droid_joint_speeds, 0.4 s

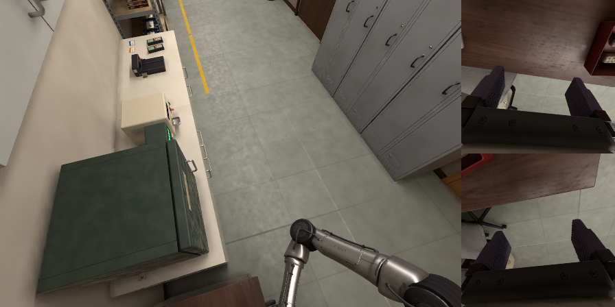R joints 25 41 -49 116 45 -98 54, 394 -213 150, 0 0 -100, 0 -100 0, 94. L joints 39 28 -54 94 47 -97 49, 501 161 152, 0 0 -100, 0 -100 0, 94. Torso joints 433. Base. Camera 475 -438 1161, -9 -48 -87, -97 26 -4

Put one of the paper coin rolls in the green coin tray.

[0.05, 0.06, -0.06, -0.02, 0.05, 0.07, -0.34, 0.45, 0.06, -0.11, -0.12, -0.10, -0.02, 0.06, -0.27, 0.43, 0.000, 0.000, 0.000, 0.000]
